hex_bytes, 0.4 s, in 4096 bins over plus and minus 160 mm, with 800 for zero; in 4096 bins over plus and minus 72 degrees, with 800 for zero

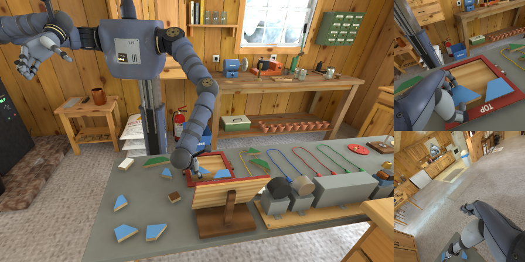R -442 118 572, 60 52 -61, -77 17 -61, 96, tips 15 -12 123, 21 106 124, 4 106 125, -13 107 122, -28 104 102. L 23 581 624, 40 91 9, 19 1 -98, 28, tips 17 -18 107, 16 -77 108, 6 -45 63, -10 -43 57, -22 -42 51. Base. Camera 1428, 1 51 86, 100 -2 0

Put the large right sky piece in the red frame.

8008008008008008000008008008008008008008008008008008008008008008007F280E83A7EE7FB817DEB800800800800800800800800800800800800800800800800800800
